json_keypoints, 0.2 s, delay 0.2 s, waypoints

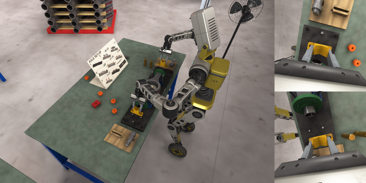R 391 -173 962, 0 30 -95, 100 1 0, 44. L 362 430 949, 0 29 -96, 100 2 0, 44. Base. Camera 33 1084 1933, 30 -60 -74, -89 -46 1
{"right": {"points": [391.0, -209.4, 1076.6, 359.2, -173.3, 962.1, 422.9, -172.6, 962.4]}, "left": {"points": [362.8, 394.7, 1063.5, 394.2, 430.2, 948.7, 330.5, 429.0, 948.6]}, "base": [0.0, 0.0, 0.000]}

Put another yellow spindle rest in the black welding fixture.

{"right": {"points": [373.2, -161.1, 1038.7, 345.8, -125.1, 924.3, 399.9, -124.0, 924.5]}, "left": {"points": [361.6, 397.8, 1039.7, 388.3, 433.0, 925.0, 334.7, 431.9, 924.7]}, "base": [0.1, 0.0, 0.001]}
